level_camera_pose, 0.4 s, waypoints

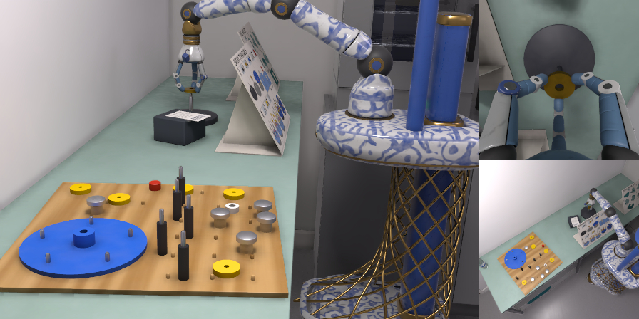R -158 412 2020, -1 100 -1, -79 0 62, 45, tips 0 -29 147, 27 16 147, -28 15 146. Base. Camera 530, 1 32 95, 100 -2 0
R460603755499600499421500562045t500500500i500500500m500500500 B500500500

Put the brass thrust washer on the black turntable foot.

R460606755499600499421500562030t500508497i492493497m509493496
